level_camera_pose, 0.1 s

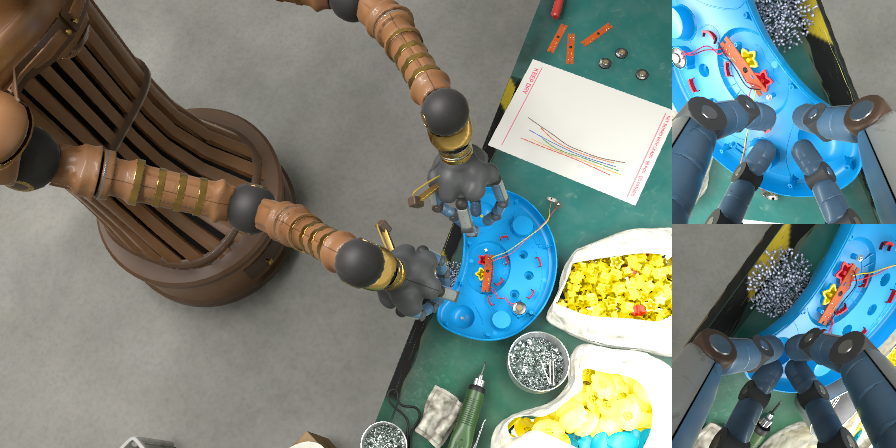R 2 1344 349, 45 89 5, 81 -39 -44, 10, tips 0 -14 179, 15 0 179, 0 15 179, -15 0 179. L 77 1340 493, 18 91 -37, -97 22 7, 28, tips 0 24 179, 23 0 179, 0 -24 179, -24 0 179. Camera 2180, -14 93 34, 99 15 0
R500836337545589505581461456010t500500500i500500500m500500500r500500500 L519835373518591463403522507028t500500500i500500500m500500500r500500500

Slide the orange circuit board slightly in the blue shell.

R497837335553585502580451467010i500500499 L520835370512592464401512496028t500499500m500501500
